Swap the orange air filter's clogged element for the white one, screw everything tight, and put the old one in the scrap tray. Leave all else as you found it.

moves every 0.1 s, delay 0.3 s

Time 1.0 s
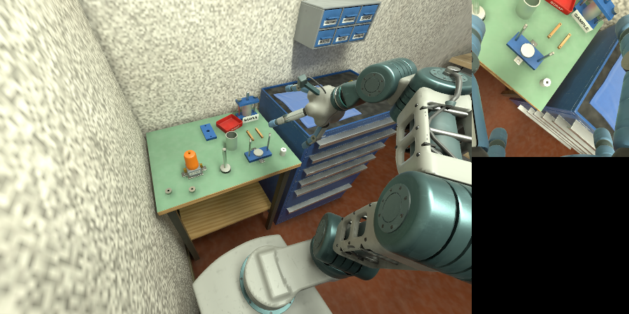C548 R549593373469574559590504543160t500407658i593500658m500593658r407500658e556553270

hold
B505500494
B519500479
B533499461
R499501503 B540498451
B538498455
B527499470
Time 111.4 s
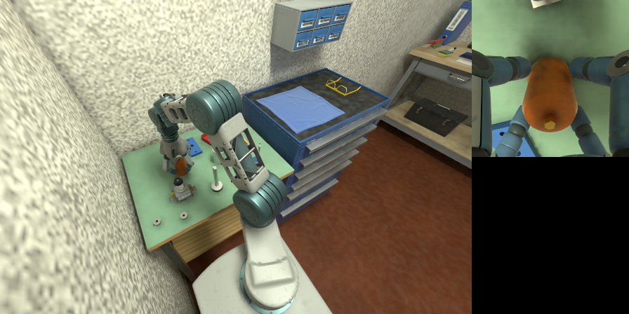C548 R439661380500600500413500550061t500460657i540500657m500540658r460500658e488562339

Rt500505500i495500500m500495500r505500500
Rt500503501i501500501r498500501
Rt500504499i492500498m500492498r509500497
Rt500513494i476500490m500477490r524500489
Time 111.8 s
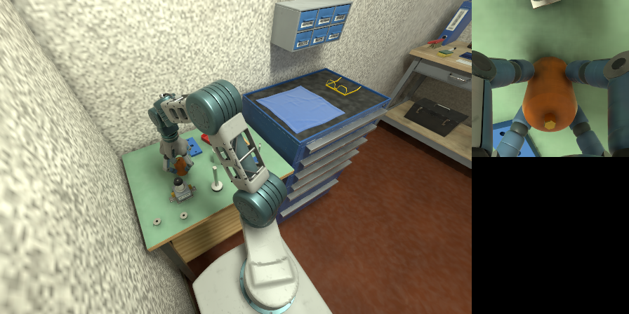C548 R439661380500600500413500550048t500466656i533500656m500533656r467500656e488562339

R500501500t500522489i464500481m500465481r537500480
Rr535500482
Rr534500482
hold
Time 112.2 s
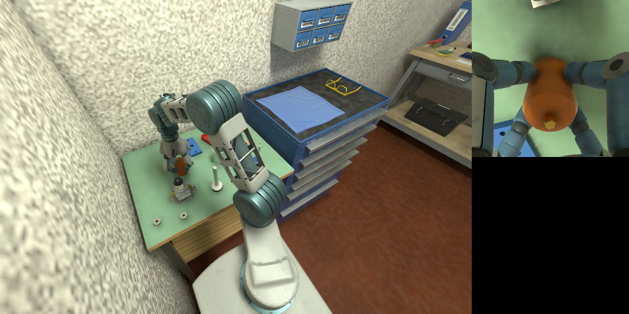C548 R439661380500600500413500550045t500467656i532500656m500531656r468500656e488562339

Rt500520491
hold
R500498500
R500489500500496500500
R500477500500492500500e509497497
R500461500500487500500
R501450499500481500500
R501450495500472500500
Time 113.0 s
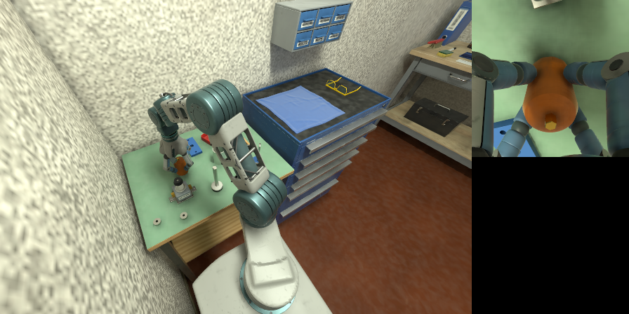C548 R439658380500600500412500547045t500468656i532500656m500531656r468500656e490561338

R501456490500463499500
R502467486500458499500
R503477484499457499500
R504485482499456500500
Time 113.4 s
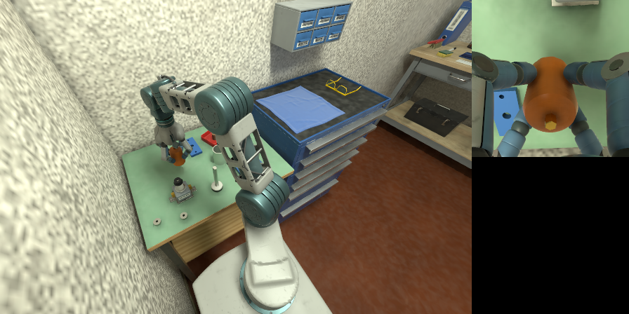C548 R440639379499600501401499515045t500468656i532500656m500531656r468500656e496557334

R504490482500456500500
R504494481500456500500
R503496480500456499500
R504498480500456499500
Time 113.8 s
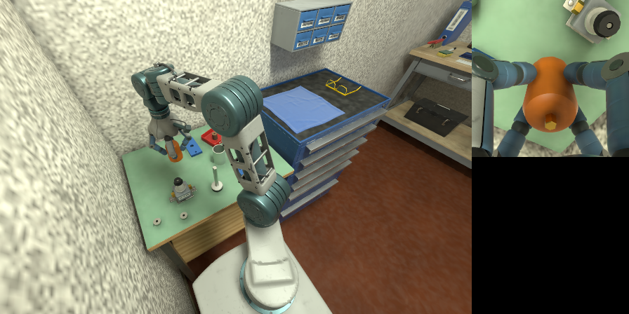C548 R441630372500600500412500452045t500468656i532500656m500531656r468500656e500555329

R504500480499456500500
R504500480499456500500
R504500480500456500500
R504501479500456500500
